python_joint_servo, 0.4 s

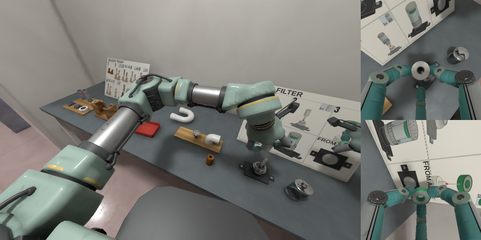R joints -30 114 30 120 -134 80 -88, 502 -461 172, 55 -29 -79, 31 -80 51, 27, tips 0 -21 146, 17 12 146, -20 13 146. L joints 97 2 -81 105 -134 84 -35, 442 -201 176, 32 -52 -79, -53 -79 30, 37, tips 0 23 147, 19 -12 147, -29 -17 147. Torso joints 257. Base. Head 15 40. Camera 107 19 502, 74 20 -64, 26 -97 0
right.servo_j([-0.516, 1.983, 0.520, 2.098, -2.346, 1.391, -1.544])
right.gripper.move(0.027)
right.move_thumb(0.000, -0.021, 0.146)
right.move_index(0.017, 0.012, 0.146)
right.move_middle(-0.020, 0.013, 0.146)
left.servo_j([1.685, 0.029, -1.420, 1.839, -2.337, 1.472, -0.609])
left.gripper.move(0.037)
left.move_thumb(0.000, 0.023, 0.147)
left.move_index(0.019, -0.012, 0.147)
left.move_middle(-0.029, -0.017, 0.147)
torso.move(0.257)
base.move(0.000, 0.000, 0.000)
head.move(0.260, 0.697)

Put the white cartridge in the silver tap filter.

right.servo_j([-0.517, 1.984, 0.521, 2.099, -2.347, 1.390, -1.542])
right.gripper.move(0.012)
right.move_thumb(-0.001, -0.013, 0.143)
right.move_index(0.008, 0.007, 0.143)
right.move_middle(-0.010, 0.007, 0.142)
left.servo_j([1.639, -0.003, -1.438, 1.874, -2.389, 1.467, -0.588])
left.gripper.move(0.023)
left.move_thumb(0.000, 0.018, 0.145)
left.move_index(0.013, -0.005, 0.144)
left.move_middle(-0.030, -0.016, 0.147)
